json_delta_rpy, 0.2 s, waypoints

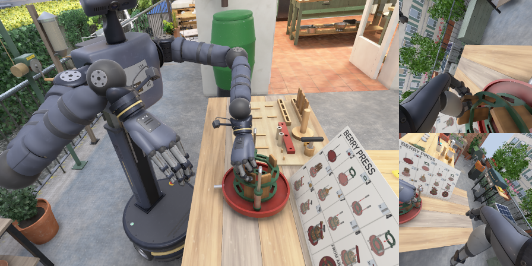R 538 -290 386, 0 0 -100, 100 0 0, 96, tips 15 -12 123, 21 106 124, 4 106 125, -13 107 122, -28 104 102. L 623 -47 168, 42 3 -91, -15 99 -4, 5, tips 15 -35 124, 24 -54 126, 6 -55 126, -11 -43 56, -22 -42 51. Base. Camera 842 -534 745, -51 62 -59, 81 58 -10

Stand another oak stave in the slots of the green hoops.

{"right": {"position": {"x": -0.1, "y": 0.2, "z": 0.1}, "thumb": {"thumb_x": 0.0, "thumb_y": 0.1, "thumb_z": 0.0}}, "left": {"position": {"x": -0.5, "y": -0.8, "z": -2.2}, "grip": 0.00, "thumb": {"thumb_x": 2.1, "thumb_y": -16.0, "thumb_z": -5.3}, "index": {"index_x": -2.3, "index_y": 9.4, "index_z": -3.8}, "middle": {"middle_x": -0.4, "middle_y": 8.2, "middle_z": -4.1}, "ring": {"ring_x": -0.2, "ring_y": -0.3, "ring_z": -0.2}, "little": {"little_x": 0.5, "little_y": 0.1, "little_z": 0.0}}}
